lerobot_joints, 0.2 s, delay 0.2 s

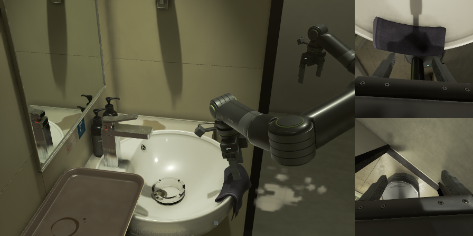R joints 48 11 67 13 -114 8, 641 -234 924, 0 0 -100, 0 -100 0, 110. L joints -14 86 108 95 -86 54, 311 499 949, -19 -17 -97, 66 -75 0, 74. Torso joints 742. Camera -376 1195 1704, 70 -49 -52, -57 -82 0
{"right_j1.pos": 48.3, "right_j2.pos": 11.2, "right_j3.pos": 67.3, "right_j4.pos": 13.4, "right_j5.pos": -114.3, "right_j6.pos": 8.0, "right_grip.pos": 100, "left_j1.pos": -14.4, "left_j2.pos": 86.0, "left_j3.pos": 107.7, "left_j4.pos": 94.6, "left_j5.pos": -86.2, "left_j6.pos": 54.3, "left_grip.pos": 67, "t1.pos": 741.8}

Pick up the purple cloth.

{"right_j1.pos": 48.3, "right_j2.pos": 11.2, "right_j3.pos": 67.3, "right_j4.pos": 13.4, "right_j5.pos": -114.4, "right_j6.pos": 8.0, "right_grip.pos": 100, "left_j1.pos": -13.6, "left_j2.pos": 84.4, "left_j3.pos": 107.5, "left_j4.pos": 93.3, "left_j5.pos": -87.4, "left_j6.pos": 54.4, "left_grip.pos": 67, "t1.pos": 741.7}
